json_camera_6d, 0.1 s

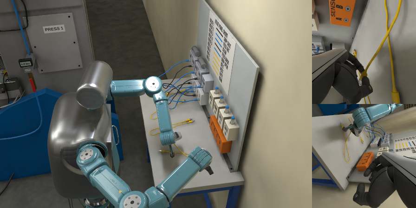R 226 264 1256, 51 64 57, -13 -60 79, 13, tips 17 28 106, 17 67 108, 6 44 75. L 79 209 1689, -35 36 86, -78 39 -48, 1, tips 18 -35 105, 19 -58 107, 7 -44 64. Base. Camera 1245, -2 -79 -61
{"right": {"position": [0.226, 0.264, 1.256], "rotation": [-0.849, 0.480, 0.221, -0.134, -0.600, 0.789], "gripper": 0.013, "thumb": [0.017, 0.028, 0.106], "index": [0.017, 0.067, 0.108], "middle": [0.006, 0.044, 0.075]}, "left": {"position": [0.079, 0.209, 1.689], "rotation": [0.514, 0.846, -0.140, -0.781, 0.394, -0.484], "gripper": 0.001, "thumb": [0.018, -0.035, 0.105], "index": [0.019, -0.058, 0.107], "middle": [0.007, -0.044, 0.064]}, "base": [0.000, 0.000, 0.000]}

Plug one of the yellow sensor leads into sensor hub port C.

{"right": {"position": [0.226, 0.264, 1.256], "rotation": [-0.849, 0.481, 0.221, -0.134, -0.600, 0.789], "gripper": 0.012, "thumb": [0.017, 0.028, 0.107], "index": [0.017, 0.066, 0.108], "middle": [0.006, 0.044, 0.075]}, "left": {"position": [0.079, 0.206, 1.686], "rotation": [0.506, 0.851, -0.145, -0.789, 0.388, -0.475], "gripper": 0.000, "thumb": [0.019, -0.041, 0.102], "index": [0.020, -0.051, 0.103], "middle": [0.007, -0.044, 0.063]}, "base": [0.000, 0.000, 0.000]}
